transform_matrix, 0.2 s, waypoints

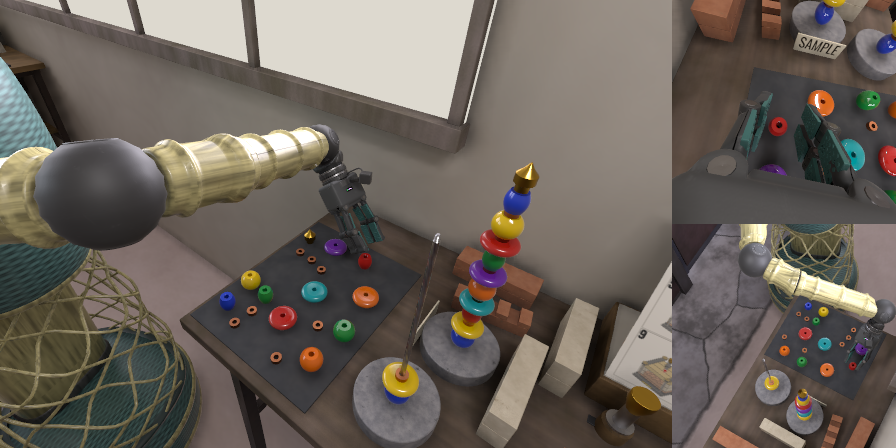R 766 286 76, 59 -29 -75, -45 -90 0, 42. Camera 895 -329 605, -24 75 -61, 94 33 3
matrix: 0.674 -0.446 0.589 0.766 -0.335 -0.895 -0.295 0.286 0.659 0.001 -0.752 0.076; gripper: 0.042

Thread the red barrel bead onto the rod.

matrix: 0.679 -0.442 0.586 0.774 -0.331 -0.897 -0.293 0.281 0.655 0.005 -0.755 0.052
